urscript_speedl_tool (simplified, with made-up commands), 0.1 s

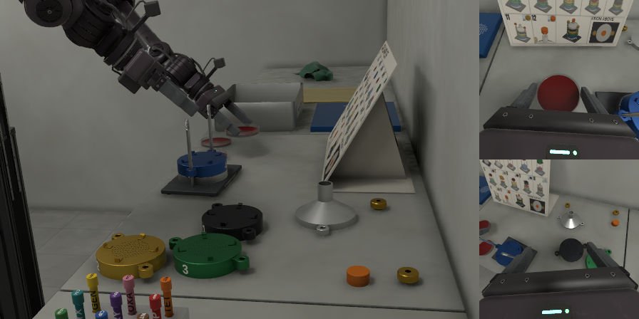R -109 201 1006, 68 71 18, 25 0 -97, 110. L -15 357 1431, 71 67 -23, -31 1 -95, 87. Base. Camera 438, -2 30 95, 100 5 0

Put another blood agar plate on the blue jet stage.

right: speedl(in_tool([0.000, 0.000, 0.000, 0.00, 0.00, 0.00]), a=5)
right: rq_move(0)
left: speedl(in_tool([-0.090, 0.118, -0.177, -0.03, 0.01, 0.06]), a=5)
left: rq_move(58)
set_base([0.000, 0.000, 0.00])
